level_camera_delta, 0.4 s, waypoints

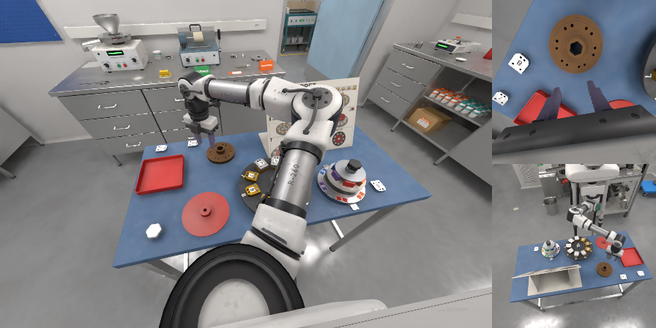R -160 441 497, -1 100 -1, 91 0 -40, 50. Base. Head -9 49. Camera 551, 0 75 66, 100 0 0

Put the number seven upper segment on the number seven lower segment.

R386503538501559500500 B500500500
